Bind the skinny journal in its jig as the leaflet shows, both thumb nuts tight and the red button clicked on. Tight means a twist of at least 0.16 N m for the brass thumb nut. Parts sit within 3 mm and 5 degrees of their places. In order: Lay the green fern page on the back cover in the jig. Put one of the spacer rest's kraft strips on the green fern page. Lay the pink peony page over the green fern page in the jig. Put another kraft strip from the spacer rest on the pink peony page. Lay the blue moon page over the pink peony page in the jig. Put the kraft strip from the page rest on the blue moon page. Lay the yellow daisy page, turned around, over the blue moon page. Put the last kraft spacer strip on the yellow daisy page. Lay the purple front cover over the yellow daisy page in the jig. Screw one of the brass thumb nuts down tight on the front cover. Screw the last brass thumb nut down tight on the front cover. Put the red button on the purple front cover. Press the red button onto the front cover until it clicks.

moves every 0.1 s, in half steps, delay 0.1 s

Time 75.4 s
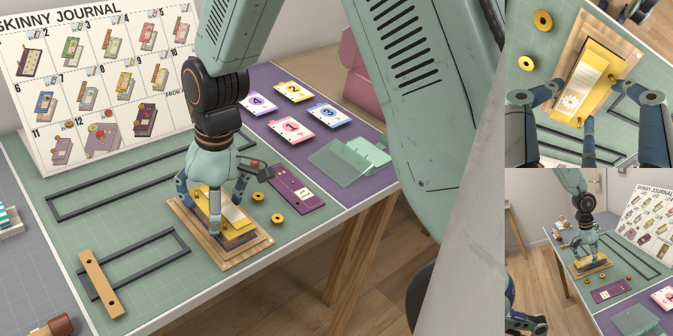C540 R492636382500600499420500440079t500450647i540524647m460524647e516498346

Rt500497500i506503500m495503500
Ri503502500m497502500
Rt500501500i501500500
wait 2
R500478500
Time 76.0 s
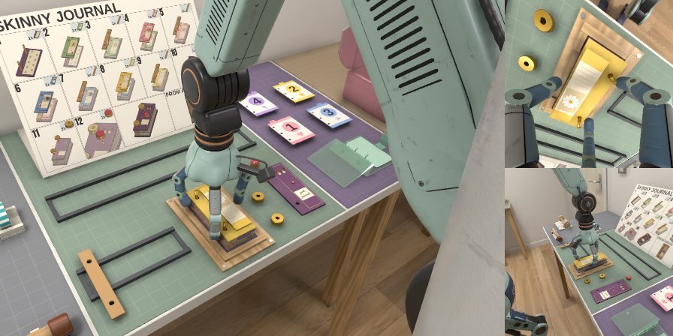C540 R492636382500600499420500440090t500446647i546527647m454527647e516498346

R497454498t500506500i495497500m505497500
R479442484t500512497i490494496m510494496
R457444467t500512496i490494496m510494496
R433464451t500511492i489494491m510494491
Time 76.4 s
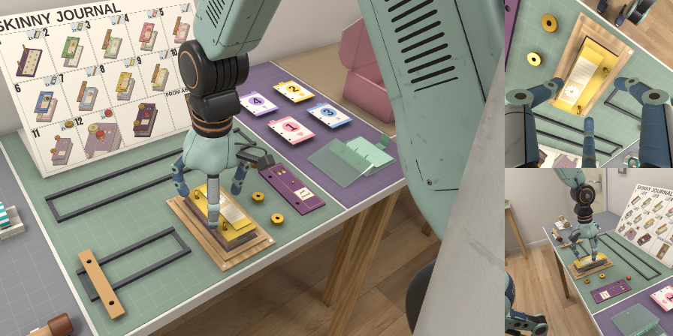C540 R490628381500600500420500440081t500452646i542524646m458524646e518493341

R419490441500502500500t500511490i488493489m512493489
R413508435t500512490i489494490m511494490
R411514434t500509496i496498500m504498500
R414526436t500512496i486492495m514492495
